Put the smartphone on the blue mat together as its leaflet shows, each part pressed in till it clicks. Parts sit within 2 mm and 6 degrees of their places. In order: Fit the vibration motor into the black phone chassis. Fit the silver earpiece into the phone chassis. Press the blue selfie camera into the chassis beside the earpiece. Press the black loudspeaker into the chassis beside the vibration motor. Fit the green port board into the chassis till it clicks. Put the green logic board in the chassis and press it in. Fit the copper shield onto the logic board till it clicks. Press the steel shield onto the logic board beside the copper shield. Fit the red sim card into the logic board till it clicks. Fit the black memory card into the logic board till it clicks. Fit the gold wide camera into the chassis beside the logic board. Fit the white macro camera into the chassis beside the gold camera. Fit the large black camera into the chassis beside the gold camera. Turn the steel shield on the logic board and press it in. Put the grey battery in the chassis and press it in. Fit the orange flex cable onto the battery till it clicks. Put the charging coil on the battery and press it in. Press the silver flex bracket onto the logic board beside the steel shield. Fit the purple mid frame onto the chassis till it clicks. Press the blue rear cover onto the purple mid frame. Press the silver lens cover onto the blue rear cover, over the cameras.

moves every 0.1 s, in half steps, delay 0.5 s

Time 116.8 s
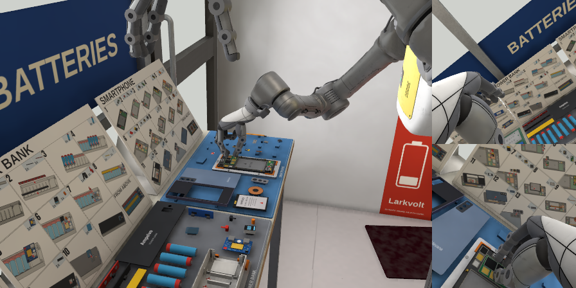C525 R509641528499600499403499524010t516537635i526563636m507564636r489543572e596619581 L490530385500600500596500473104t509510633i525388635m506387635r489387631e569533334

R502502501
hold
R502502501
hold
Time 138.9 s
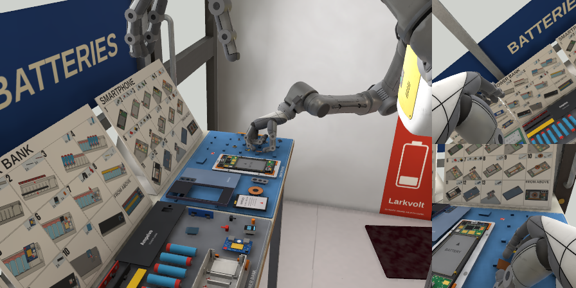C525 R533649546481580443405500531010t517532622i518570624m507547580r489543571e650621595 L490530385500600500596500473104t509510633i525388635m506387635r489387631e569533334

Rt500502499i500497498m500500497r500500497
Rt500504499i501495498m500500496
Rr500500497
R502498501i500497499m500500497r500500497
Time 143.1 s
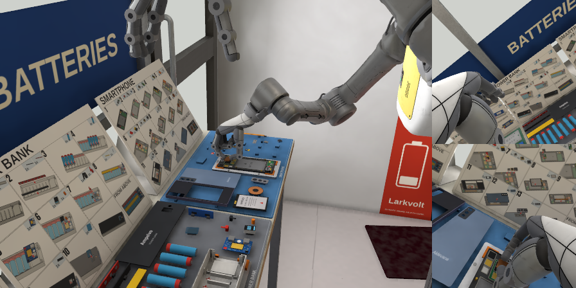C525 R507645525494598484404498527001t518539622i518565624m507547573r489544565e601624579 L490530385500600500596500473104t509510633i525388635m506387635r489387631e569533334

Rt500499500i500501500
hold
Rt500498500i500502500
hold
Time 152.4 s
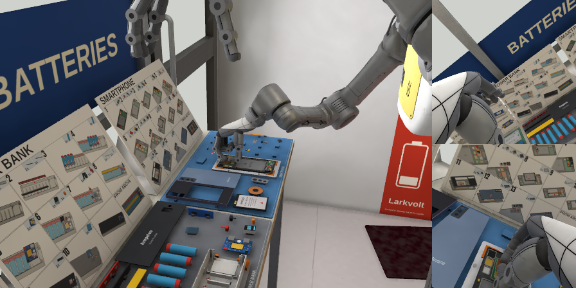C525 R507647526490598486407496538000t518541620i520558621m507547575r489543567e602626575 L490530385500600500596500473104t509510633i525388635m506387635r489387631e569533334

R504482505500496500500t499493502i499508502m499500506r500499506
R512476518500486500500i499507502m500500506
R523476531500474500500i499504501m500499504
R528484537498466499500m500500502
R529492540497464501500
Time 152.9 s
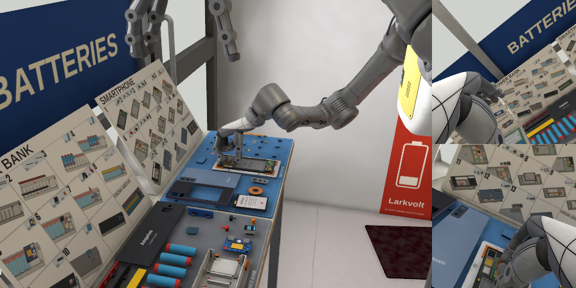C525 R507647526491599486407497538000t518541621i520559622m507547574r489544565e602626575 L490530385500600500596500473104t509510633i525388635m506387635r489387631e569533334

R526498541497464501500e533462574
R526498541500464500500
R528498542500464500500
R529496540498464499500
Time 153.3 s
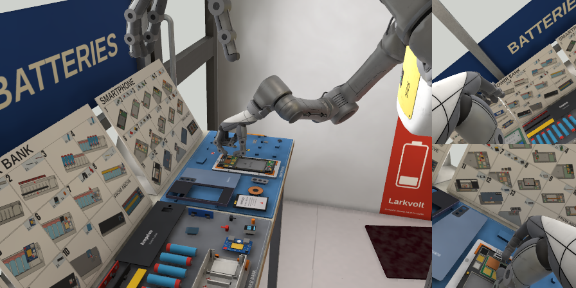C525 R510643531493599485403497522006t517535622i518567624m507547580r490543571e605622585 L490530385500600500596500473104t509510633i525388635m506387635r489387631e569533334

R529498540498464499500
R527498539498464499500
R526498541498464499500
R526498541497464501500
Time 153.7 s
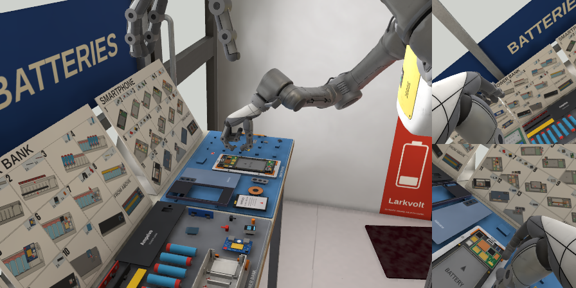C525 R515643538497599484400497499007t517535622i518567624m507547580r490543571e611616596 L490530385500600500596500473104t509510633i525388635m506387635r489387631e569533334

R528498542497464501500
R529498540500464500500
R529496540500464500500
R526498541498464499500
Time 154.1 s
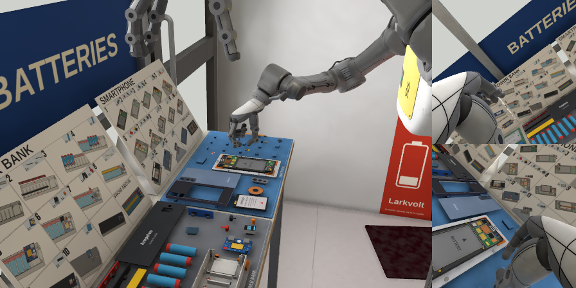C525 R521643546502599483404498473007t517535622i518567624m507547580r490543571e617605609 L490530385500600500596500473104t509510633i525388635m506387635r489387631e569533334

R526498541498464499500
R526498541498464499500
R527498539499464497500
R527500536499464497500
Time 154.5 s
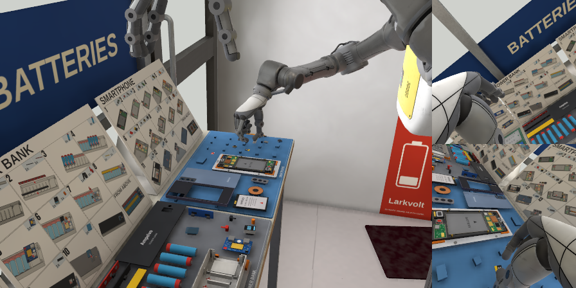C525 R527642554506599484414497449007t517535622i518567624m507547580r490543571e621592619 L490530385500600500596500473104t509510633i525388635m506387635r489387631e569533334

R523504534500468500500
R520508527500474500500
R514506516
R506502506498494499500
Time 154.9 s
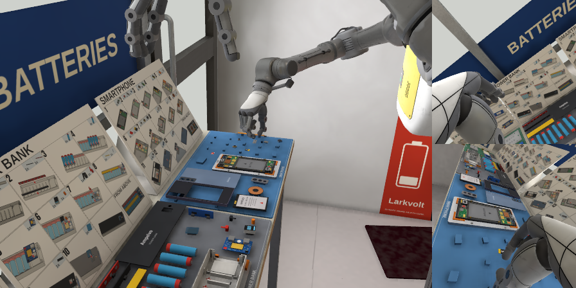C525 R533642563511598486432497426007t517535622i518567624m507547580r490543571e622578625 L490530385500600500596500473104t509510633i525388635m506387635r489387631e569533334

hold
hold
R509506497501500498500
R518512490
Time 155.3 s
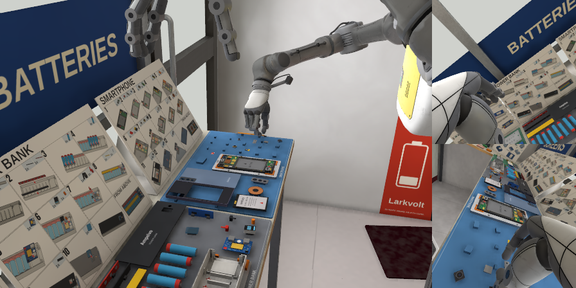C525 R537644568513599488446497416007t517535622i518567624m507547580r490543571e622575626 L490530385500600500596500473104t509510633i525388635m506387635r489387631e569533334

R519518489
R516520489502500501500
R512516493
R507512497
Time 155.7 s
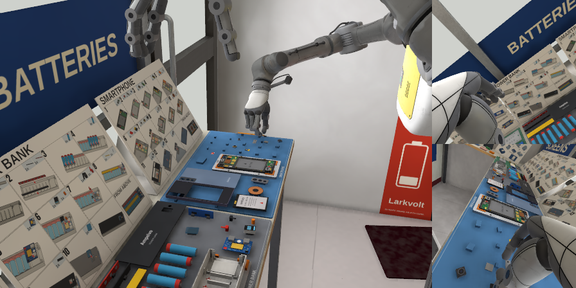C525 R537644569513598488448497415007t517535622i518567624m507547580r490543571e621575626 L490530385500600500596500473104t509510633i525388635m506387635r489387631e569533334

R503508499
R502508501
hold
hold
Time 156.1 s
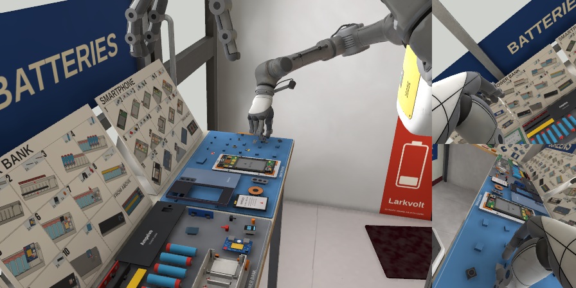C525 R540648566514598489448498415007t517535622i518567624m507547580r490543571e623577626 L490530385500600500596500473104t509510633i525388635m506387635r489387631e569533334

Rt500502500i500498500
Rt501505500i501495500
hold
Rt501505500i501494500
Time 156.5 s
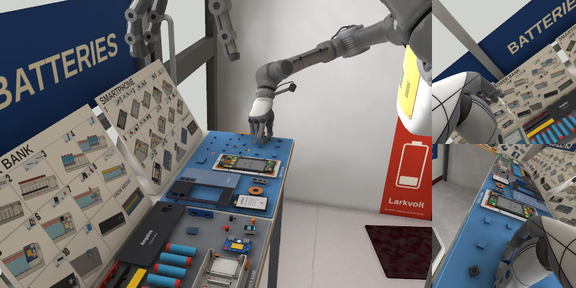C525 R540650566514598489448498415007t517534622i518567624m507547580r490543571e623578625 L490530385500600500596500473104t509510633i525388635m506387635r489387631e569533334

Rt500502499i500498499
Rt500504499i500496498m500500497r500501498
Rr500500497
Rm500500496r500500497
Rm500500497r500500497
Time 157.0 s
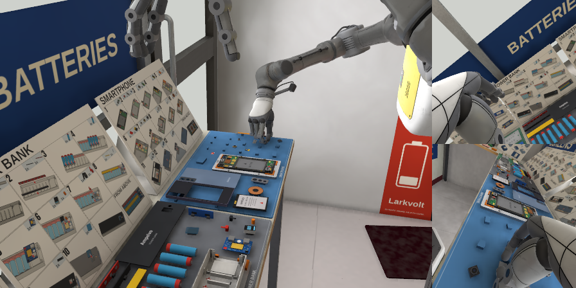C525 R540650566514598489448498415000t518539622i519564624m507547580r490543571e623578625 L490530385500600500596500473104t509510633i525388635m506387635r489387631e569533334

R503498499m500500497
R503496499r500501498
R502494501
R502490501
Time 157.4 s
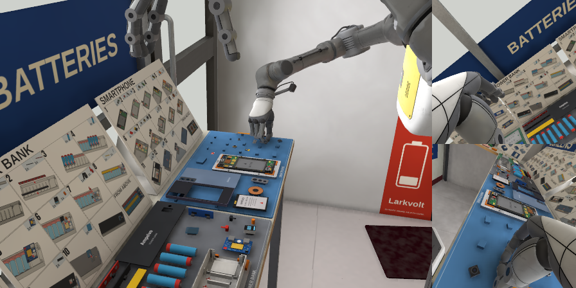C525 R540650566514598489448498415000t518540622i519562623m507547578r489544569e623578625 L490530385500600500596500473104t509510633i525388635m506387635r489387631e569533334

R502488501
R503486499
R503484499
R502484501
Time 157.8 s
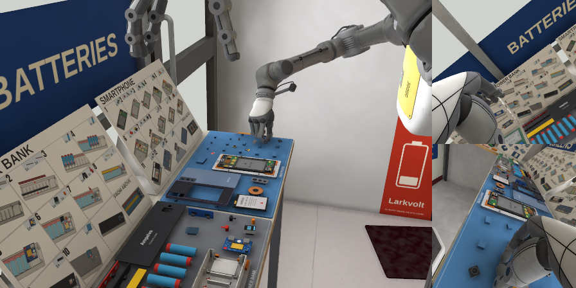C525 R541650566514598489448498415000t518540622i519562623m507547575r489544566e623578625 L490530385500600500596500473104t509510633i525388635m506387635r489387631e569533334

R502490501
hold
hold
R494490494t500504499m500500499r500500499
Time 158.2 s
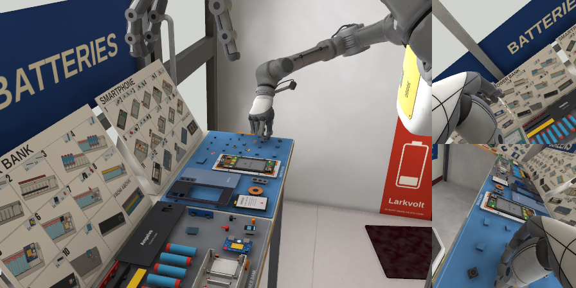C525 R541648566513598489448498415000t518540622i519562623m507547574r489544566e623577626 L490530385500600500596500473104t509510633i525388635m506387635r489387631e569533334

R488484485500498500500
R476486470500496500500t500504498m500500498
R463492457500494500500t500504498e446514484
R450496444500492500500
